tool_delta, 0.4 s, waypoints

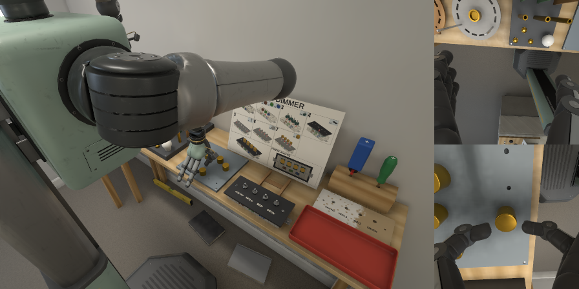R -98 626 651, 0 100 0, -64 0 -77, 36, tips 0 -28 129, 23 103 129, 0 26 131, -23 102 129. L -387 305 915, 0 100 0, 77 0 -64, 126, tips 0 76 145, 23 -74 147, 0 -74 147, -23 -74 147. Base. Camera 654, -4 61 79, 100 6 0

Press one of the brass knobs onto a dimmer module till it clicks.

R501499518500500500501t500500501i500499500m500501500r500500500 L500500500 B500500500
